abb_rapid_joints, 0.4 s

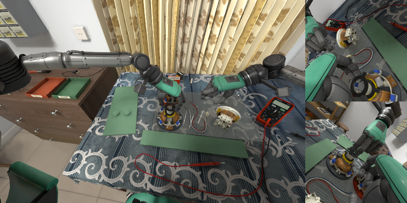R joints 89 38 -84 71 139 -73 -86, 543 -75 106, -9 33 -94, -26 90 34, 22, tips 17 21 106, 17 73 108, 6 44 74, -10 40 66, -22 39 59. L joints 111 51 -108 108 111 -45 -34, 484 74 104, 2 0 -100, -17 99 0, 38, tips 15 -19 124, 24 -72 125, 7 -73 125, -10 -42 57, -22 -41 52. Torso joints 180. Base. Head 18 36. Camera 172 27 473, 63 25 -73, 30 -95 -6
T_ROB_R: MoveAbsJ [88.9,38.3,-84.2,70.5,138.5,-73.3,-85.8], vmax, fine, tool0;
T_ROB_R: g_MoveTo 21.7;
T_ROB_R: Set_thumb [16.8,21.4,106.2];
T_ROB_R: Set_index [16.7,72.6,107.6];
T_ROB_R: Set_middle [6.3,43.6,74.0];
T_ROB_R: Set_ring [-10.0,40.0,65.7];
T_ROB_R: Set_little [-21.5,38.8,59.2];
T_ROB_L: MoveAbsJ [111.2,50.7,-108.0,108.2,111.4,-44.7,-34.0], vmax, fine, tool0;
T_ROB_L: g_MoveTo 38.5;
T_ROB_L: Set_thumb [15.2,-19.1,124.5];
T_ROB_L: Set_index [24.1,-72.4,125.2];
T_ROB_L: Set_middle [6.6,-72.8,125.4];
T_ROB_L: Set_ring [-9.7,-41.7,57.5];
T_ROB_L: Set_little [-21.6,-40.9,51.9];
Set_torso [180.3];
Set_base [0.0,0.0,0.0];
Set_head [18.0,35.9];

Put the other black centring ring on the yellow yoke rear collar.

T_ROB_R: g_MoveTo 22.1;
T_ROB_R: Set_thumb [16.8,21.2,106.3];
T_ROB_R: Set_index [16.2,73.1,107.6];
T_ROB_R: Set_middle [6.3,43.2,73.9];
T_ROB_R: Set_little [-21.1,38.9,58.6];
T_ROB_L: MoveAbsJ [110.4,50.8,-108.5,108.3,110.3,-43.7,-33.5], vmax, fine, tool0;
T_ROB_L: g_MoveTo 23.5;
T_ROB_L: Set_thumb [15.9,-27.0,122.8];
T_ROB_L: Set_index [23.6,-69.5,124.8];
T_ROB_L: Set_middle [6.6,-69.0,124.5];
T_ROB_L: Set_ring [-9.8,-41.1,58.2];
T_ROB_L: Set_little [-21.4,-40.9,51.9];
Set_base [0.1,0.0,0.0];
